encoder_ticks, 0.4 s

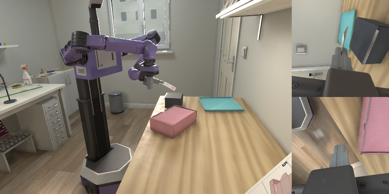R joints 111 25 65 81 -40 -94 -12, 564 -111 1022, 0 0 -100, 100 0 0, 0. L joints 111 15 43 126 -111 -122 93, 506 123 984, 92 26 -28, -27 -7 -96, 0. Torso joints 781. Base. Camera 1097 -933 1305, -54 78 -33, 83 55 -5
3314,2335,2792,2970,1596,975,1909,0,3315,2224,2539,3480,782,662,3110,0,781,0,0,2048

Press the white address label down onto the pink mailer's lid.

3315,2336,2792,2972,1595,975,1910,0,3316,2223,2540,3480,787,657,3113,0,781,0,0,2048
